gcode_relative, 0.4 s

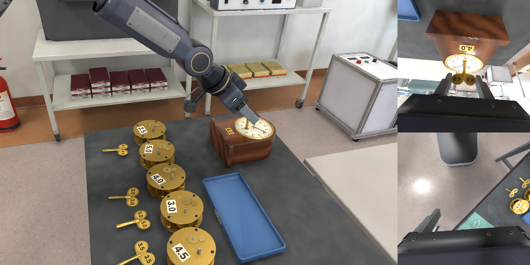R 444 32 257, 0 0 -100, 0 100 0, 110. L 536 715 120, 49 49 -72, -71 71 0, 53. Camera 704 41 529, -33 74 -58, 89 45 6

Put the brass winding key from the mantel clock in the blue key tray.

T1 G91 G1 X-0.3 Y-0.3 Z0.1
T2 G91 G1 X1.0 Y-3.5 Z25.2 A-1.3 B1.7 C-0.1 S45.0
